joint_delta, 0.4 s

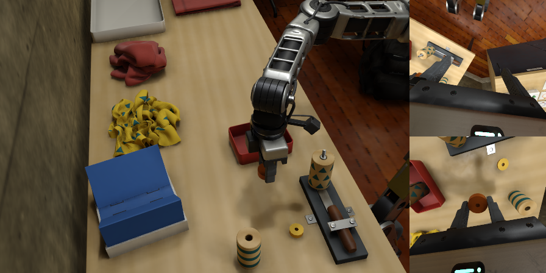R joints 100 21 -98 61 -80 91 -122, 565 -142 137, 0 0 -100, 31 95 0, 39. L joints 152 40 -109 107 -40 99 -116, 306 153 352, 0 0 -100, 0 100 0, 110. Torso joints 356. Base. Camera 917 348 846, -28 -65 -71, -88 46 -7

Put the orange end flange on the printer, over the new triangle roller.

R567576507707544520622461 B500500500
